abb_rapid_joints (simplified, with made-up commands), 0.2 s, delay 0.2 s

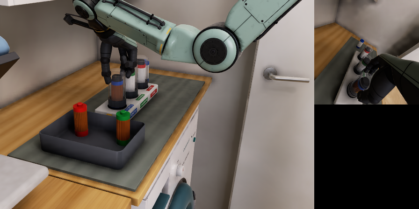R joints -18 31 77 -39 -110 87, 668 57 153, 0 0 -100, 13 -99 0, 62, tips 20 15 149, 31 97 150, 9 97 150, -13 48 79. Torso joints 825. Camera -35 692 474, 59 -70 -41, -75 -66 4
MoveAbsJ [-17.7,31.2,77.0,-39.2,-110.3,86.8], v10, fine, tool0;
g_MoveTo 62.2;
Set_thumb [19.7,15.5,148.6];
Set_index [30.7,96.5,149.9];
Set_middle [8.5,97.0,150.1];
Set_ring [-13.5,48.3,79.4];
Set_torso [825.3];

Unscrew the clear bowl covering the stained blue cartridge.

MoveAbsJ [-17.7,31.2,77.0,-39.2,-110.3,86.5], v10, fine, tool0;
g_MoveTo 52.6;
Set_thumb [19.7,20.5,148.6];
Set_index [30.7,91.3,149.9];
Set_middle [8.5,92.0,150.1];
Set_ring [-13.5,48.3,79.5];
